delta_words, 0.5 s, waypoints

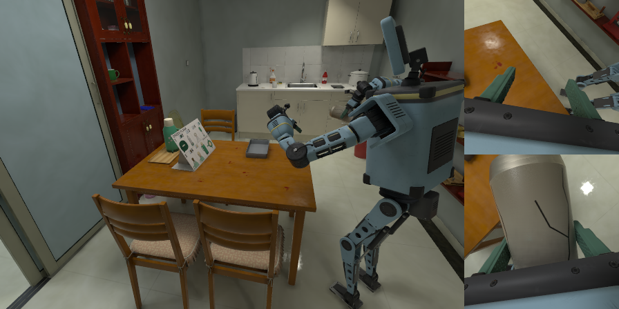R 763 464 1526, -30 91 28, 70 1 71, 89. L 360 473 1305, 65 61 44, 55 1 -83, 80. Base. Camera 1564, -1 44 90, 100 3 0

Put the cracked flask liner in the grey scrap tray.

R up 2 near 2 tipaway 0 close 13 L near 1 tipaway 0 B504492527
